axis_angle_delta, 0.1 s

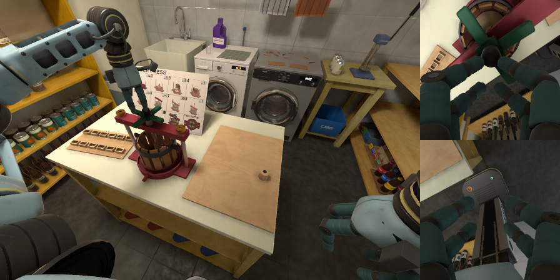R 273 -161 1116, -1 0 -100, -43 -90 1, 34, tips 19 -25 131, 19 25 131, -19 25 131, -19 -26 131. L 469 417 1136, 0 0 -100, -64 -77 0, 15, tips 18 17 131, 19 -15 130, -19 -12 131, -19 13 131. Base. Head 21 44. Camera 130 31 1431, 66 26 -70, 36 -93 0

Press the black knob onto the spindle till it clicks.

right position: -0.1 0.0 0.0; gripper: 3.4; thumb: 0.0 0.0 0.0; index: 0.0 0.0 -0.1; middle: 0.0 0.0 0.0; ring: 0.0 0.0 0.0
left position: -0.1 0.0 0.0; rotation: 0.95 0.02 0.30 0.1; gripper: 3.1; thumb: 0.0 0.7 0.0; index: 0.0 -0.9 0.1; middle: 0.0 -1.1 0.0; ring: 0.0 1.1 0.1
base: 0.0 0.0 0.0
